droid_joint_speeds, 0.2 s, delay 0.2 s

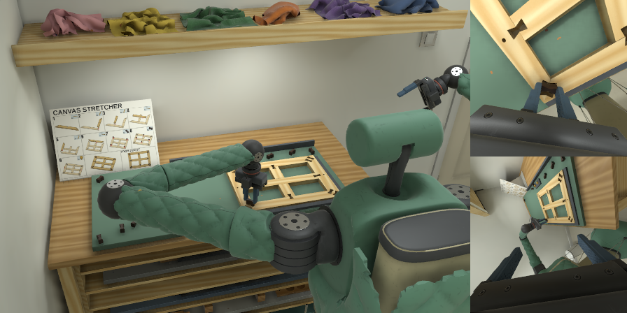R joints 83 83 -66 109 -34 75 -146, 631 -419 361, 3 86 -50, -10 -50 -86, 110. L joints 85 56 -90 130 85 -88 29, 587 200 73, 0 -1 -100, -71 -71 0, 29. Torso joints 578. Base. Camera -743 615 1168, 81 -22 -55, -25 -97 0

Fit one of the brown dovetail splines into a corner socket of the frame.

[0.00, 0.00, 0.00, 0.00, 0.00, 0.00, 0.00, 0.00, 0.00, 0.00, 0.00, 0.00, 0.00, 0.00, 0.00, 0.83, 0.000, 0.000, 0.000, 0.00]
